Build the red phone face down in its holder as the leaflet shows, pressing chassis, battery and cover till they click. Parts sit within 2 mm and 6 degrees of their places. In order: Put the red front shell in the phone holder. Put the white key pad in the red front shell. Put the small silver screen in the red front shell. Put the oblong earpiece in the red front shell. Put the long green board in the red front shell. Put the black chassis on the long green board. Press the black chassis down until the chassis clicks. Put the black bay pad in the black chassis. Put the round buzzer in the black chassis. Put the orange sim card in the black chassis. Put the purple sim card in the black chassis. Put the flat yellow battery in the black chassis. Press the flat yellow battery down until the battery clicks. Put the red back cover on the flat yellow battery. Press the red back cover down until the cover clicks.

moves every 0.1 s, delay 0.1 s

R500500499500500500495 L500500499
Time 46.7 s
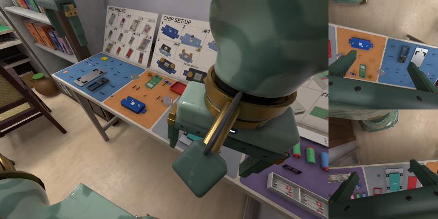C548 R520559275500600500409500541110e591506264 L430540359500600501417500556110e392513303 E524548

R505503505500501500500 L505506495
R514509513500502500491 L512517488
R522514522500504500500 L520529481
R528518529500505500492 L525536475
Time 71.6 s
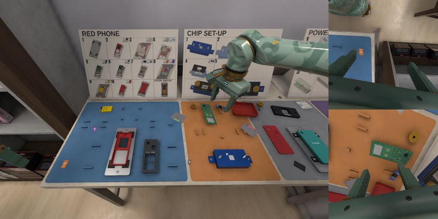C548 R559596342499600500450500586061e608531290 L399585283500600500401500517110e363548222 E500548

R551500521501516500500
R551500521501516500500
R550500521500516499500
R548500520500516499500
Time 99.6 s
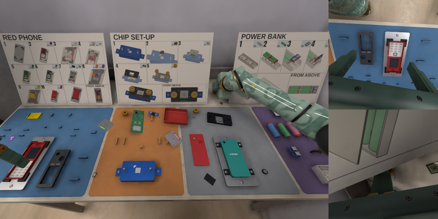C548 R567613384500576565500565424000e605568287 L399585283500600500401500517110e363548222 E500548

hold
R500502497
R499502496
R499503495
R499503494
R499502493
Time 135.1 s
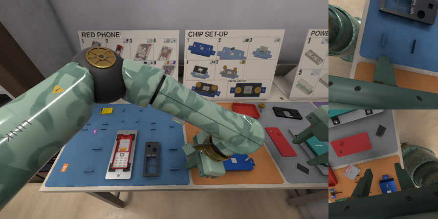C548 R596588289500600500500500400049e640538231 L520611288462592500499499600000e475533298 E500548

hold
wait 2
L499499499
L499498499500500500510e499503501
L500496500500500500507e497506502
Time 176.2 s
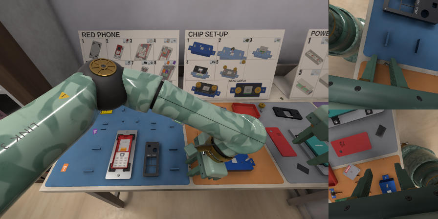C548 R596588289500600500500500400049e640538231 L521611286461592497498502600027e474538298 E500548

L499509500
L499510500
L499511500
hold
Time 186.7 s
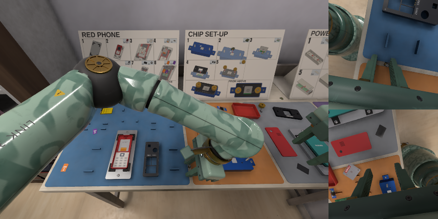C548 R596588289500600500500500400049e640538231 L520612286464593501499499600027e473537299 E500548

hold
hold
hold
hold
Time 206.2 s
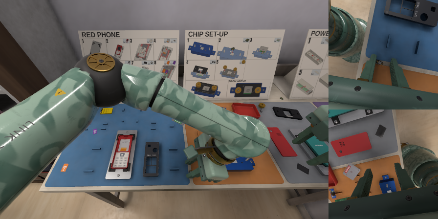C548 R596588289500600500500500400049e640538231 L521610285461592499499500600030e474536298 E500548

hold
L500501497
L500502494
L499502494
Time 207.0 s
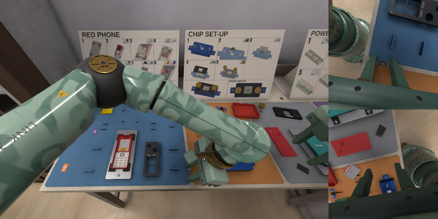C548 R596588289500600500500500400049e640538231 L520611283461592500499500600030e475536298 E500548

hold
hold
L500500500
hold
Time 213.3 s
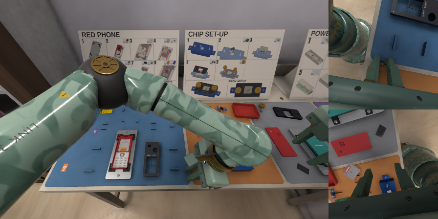C548 R596588289500600500500500400049e640538231 L520612282461592500499500600016e476536297 E500548

hold
hold
L500499500500499500500
L500499500500498499500
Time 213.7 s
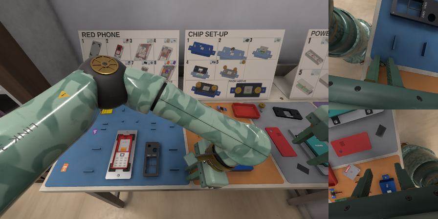C548 R596588289500600500500500400049e640538231 L520612282460592499499500600016e476536298 E500548

L500499499500496499500
L499501499499496500497
L499500500500496500500
L500500500500497500500
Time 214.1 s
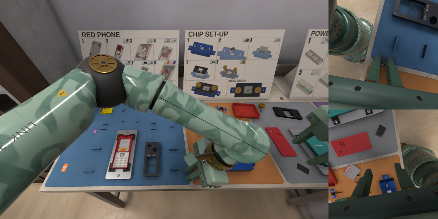C548 R596588289500600500500500400049e640538231 L520611282461592497494501600011e475536298 E500548

L500500500500501500497
hold
L500500499500502500497
hold
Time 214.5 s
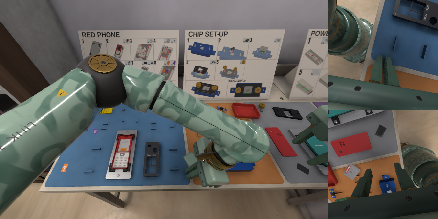C548 R596588289500600500500500400049e640538231 L520611282461592497494501600000e475536298 E500548

hold
L500498500500501500500
L500497500500503499530
L501497498501503499500
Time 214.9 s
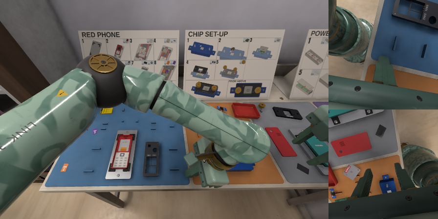C548 R596588289500600500500500400049e640538231 L520611282461592498496501600000e475536298 E500548

L501498497
hold
hold
hold
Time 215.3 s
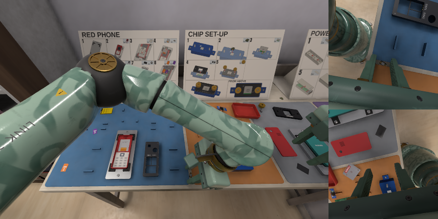C548 R596588289500600500500500400049e640538231 L520610281461592500498500600030e475535298 E500548

hold
hold
hold
hold
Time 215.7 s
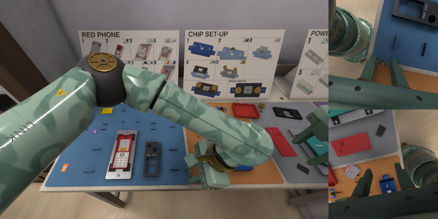C548 R596588289500600500500500400049e640538231 L520610281461592499498500600030e475535298 E500548

hold
hold
hold
hold
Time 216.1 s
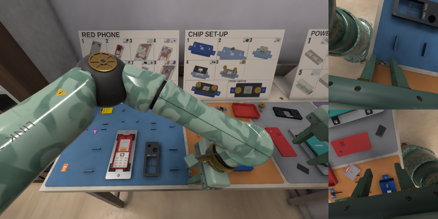C548 R596588289500600500500500400049e640538231 L520610281461592499498500600030e475535298 E500548

hold
hold
hold
hold
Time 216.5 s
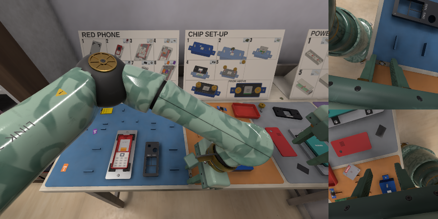C548 R596588289500600500500500400049e640538231 L520610281461592499498500600030e475535298 E500548

hold
hold
hold
hold
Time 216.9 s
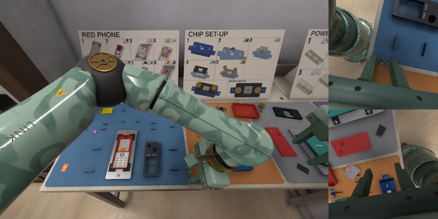C548 R596588289500600500500500400049e640538231 L520610281461592499498500600030e475535298 E500548

hold
hold
hold
hold
hold
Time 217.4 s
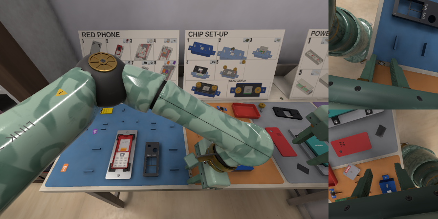C548 R596588289500600500500500400049e640538231 L520610281461592499498500600030e475535298 E500548

hold
hold
hold
hold
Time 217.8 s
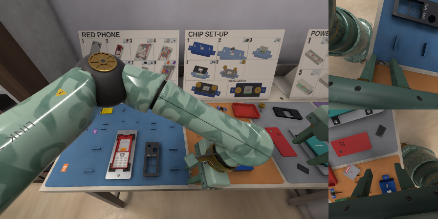C548 R596588289500600500500500400049e640538231 L520610281461592499498500600030e475535298 E500548

hold
hold
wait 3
L500500496
L500501493
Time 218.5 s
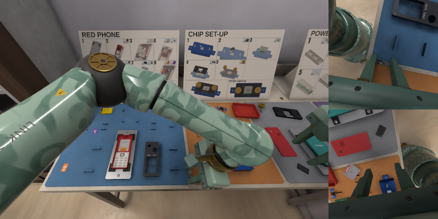C548 R596588289500600500500500400049e640538231 L520610281461592499498500600030e475535298 E500548

L501501494
L501502497499501500500
L500502498
L499501499500500500500
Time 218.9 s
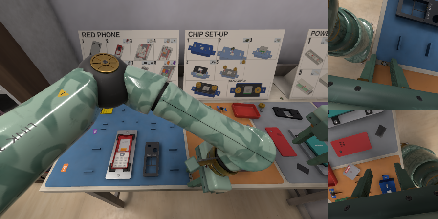C548 R596588289500600500500500400049e640538231 L521611279461592499499500600030e476536297 E500548

L499501500
L500501500
hold
hold
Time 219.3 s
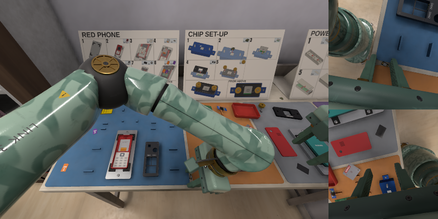C548 R596588289500600500500500400049e640538231 L521612279461592499499500600030e476536297 E500548

hold
L500500499
hold
L500500498
hold
L500500498
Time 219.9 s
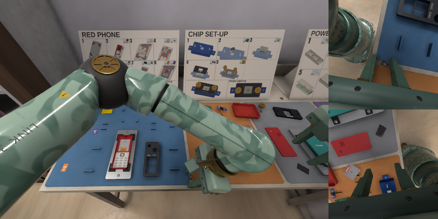C548 R596588289500600500500500400049e640538231 L521612279461592499498500600030e476536297 E500548

L500500498
hold
L500500498
hold
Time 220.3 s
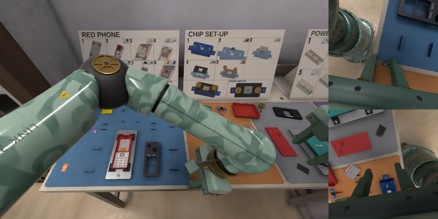C548 R596588289500600500500500400049e640538231 L521612279461592499499500600030e476536297 E500548

hold
hold
hold
hold
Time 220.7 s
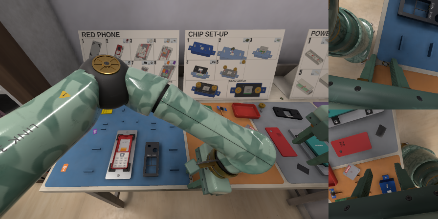C548 R596588289500600500500500400049e640538231 L521612279461592500499500600030e477536297 E500548

hold
hold
hold
hold
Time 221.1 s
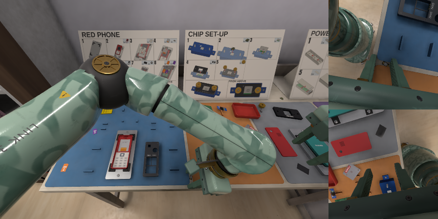C548 R596588289500600500500500400049e640538231 L521612279461592500499500600030e477536297 E500548

hold
hold
hold
hold
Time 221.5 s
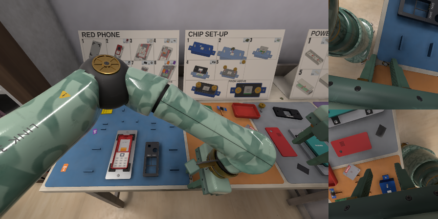C548 R596588289500600500500500400049e640538231 L521612279461592500499500600030e477536297 E500548

hold
hold
hold
hold
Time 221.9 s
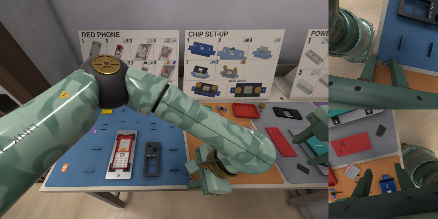C548 R596588289500600500500500400049e640538231 L521612279461592500499500600030e477536297 E500548

hold
hold
hold
hold
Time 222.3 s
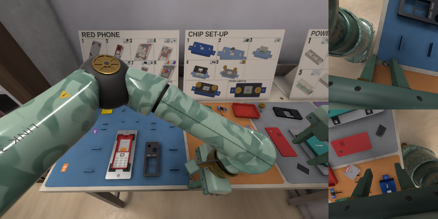C548 R596588289500600500500500400049e640538231 L521612279461592500499500600030e477536297 E500548

hold
hold
hold
hold
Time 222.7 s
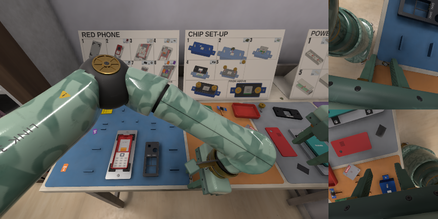C548 R596588289500600500500500400049e640538231 L521612279461592500499500600030e477536297 E500548

hold
hold
hold
hold
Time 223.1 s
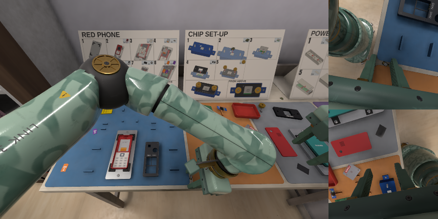C548 R596588289500600500500500400049e640538231 L521612279461592500499500600030e477536297 E500548

hold
hold
hold
L500500498499500500497
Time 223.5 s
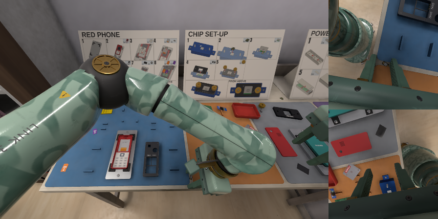C548 R596588289500600500500500400049e640538231 L521612279461592500499500600030e477536297 E500548

hold
hold
L500500497500500500497
hold
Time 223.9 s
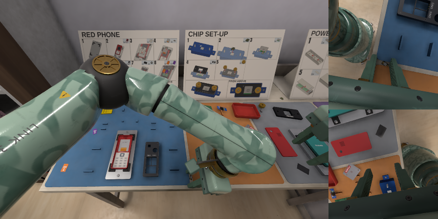C548 R596588289500600500500500400049e640538231 L521612279461592500499500600027e477536297 E500548

L500500497499500500500
hold
hold
L500499499500500500500
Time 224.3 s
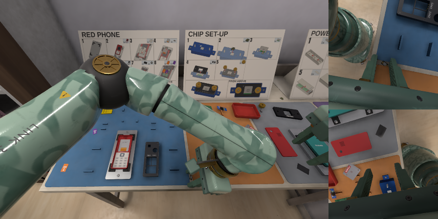C548 R596588289500600500500500400049e640538231 L521612279461592500499500600026e477536297 E500548

hold
hold
hold
hold
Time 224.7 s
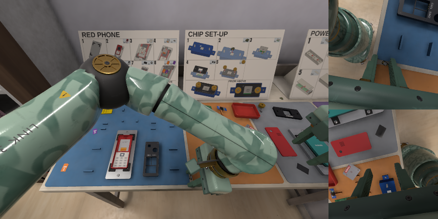C548 R596588289500600500500500400049e640538231 L521612279461592500499499600025e477536297 E500548

hold
hold
hold
L499501500500500500506
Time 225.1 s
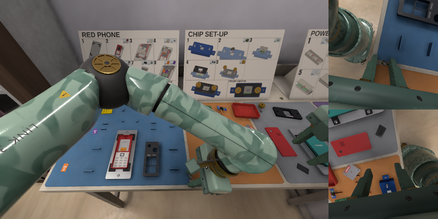C548 R596588289500600500500500400049e640538231 L521611279461592500499499600025e477536297 E500548

hold
hold
hold
hold
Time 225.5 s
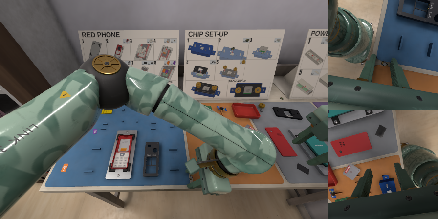C548 R596588289500600500500500400049e640538231 L521612279461592500499500600031e477536297 E500548

hold
L500499498499500500504
L499498496499500500505
L499498496
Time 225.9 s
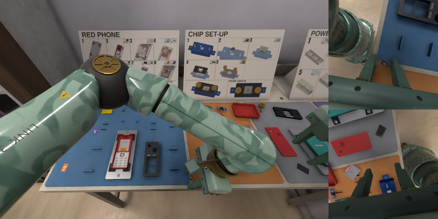C548 R596588289500600500500500400049e640538231 L521612279461592499499500600036e477536297 E500548

L499498497
L500499498
hold
L500500499
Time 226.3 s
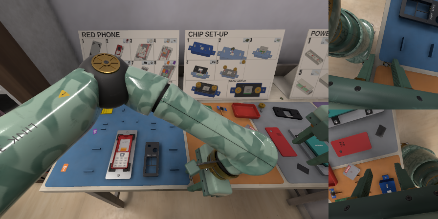C548 R596588289500600500500500400049e640538231 L521611278461592499499500600036e477535297 E500548

hold
hold
hold
hold
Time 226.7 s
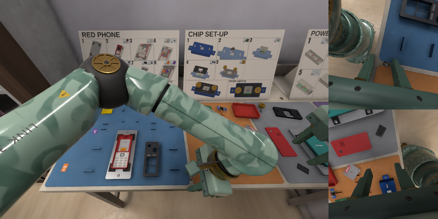C548 R596588289500600500500500400049e640538231 L521611277461592499499500600036e477535297 E500548

hold
hold
hold
hold
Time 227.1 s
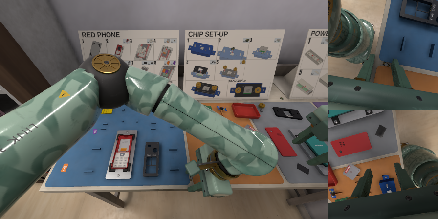C548 R596588289500600500500500400049e640538231 L521611277461592499499500600036e477535297 E500548

hold
hold
hold
hold
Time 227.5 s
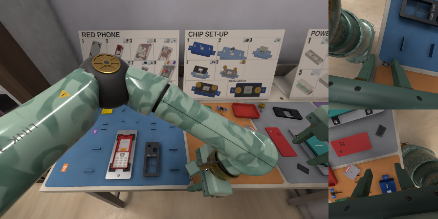C548 R596588289500600500500500400049e640538231 L521611277461592499499500600036e477535297 E500548

hold
hold
hold
hold
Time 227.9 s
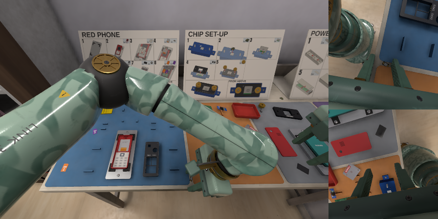C548 R596588289500600500500500400049e640538231 L521611277461592499499500600036e477535297 E500548

hold
hold
hold
hold
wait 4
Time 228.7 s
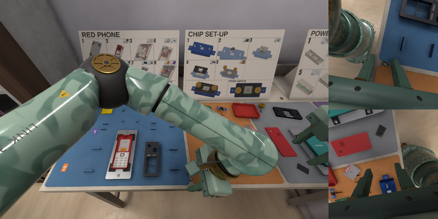C548 R596588289500600500500500400049e640538231 L521611277461592499499500600036e477535297 E500548

hold
hold
hold
hold
hold
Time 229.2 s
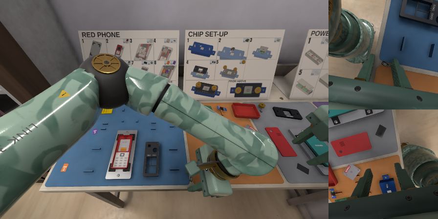C548 R596588289500600500500500400049e640538231 L521611277461592499499500600036e477535297 E500548

hold
hold
hold
hold
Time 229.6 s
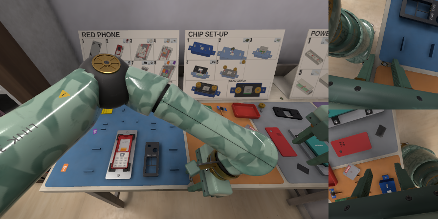C548 R596588289500600500500500400049e640538231 L521611277461592499499500600036e477535297 E500548

hold
hold
hold
hold
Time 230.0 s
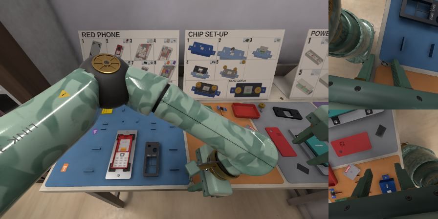C548 R596588289500600500500500400049e640538231 L521611277461592499499500600036e477535297 E500548

hold
hold
hold
hold
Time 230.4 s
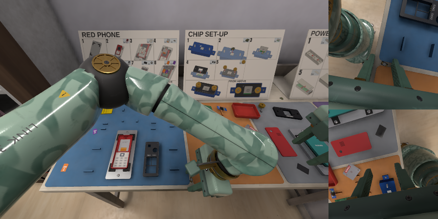C548 R596588289500600500500500400049e640538231 L521611277461592499499500600036e477535297 E500548

hold
hold
hold
hold
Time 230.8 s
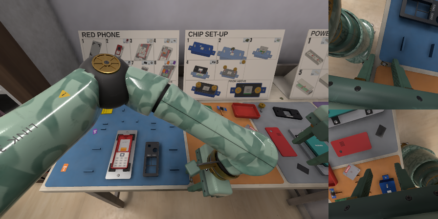C548 R596588289500600500500500400049e640538231 L521611277461592499499500600036e477535297 E500548

hold
hold
hold
hold
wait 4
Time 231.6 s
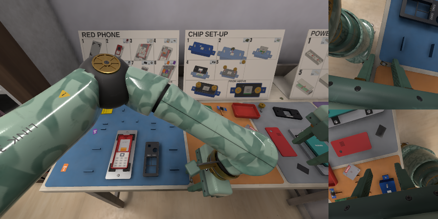C548 R596588289500600500500500400049e640538231 L521611277461592499499500600036e477535297 E500548

hold
hold
hold
L500501499
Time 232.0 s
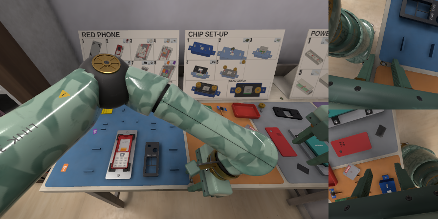C548 R596588289500600500500500400049e640538231 L521611277461592499499500600036e477535297 E500548

hold
hold
L500500500
hold
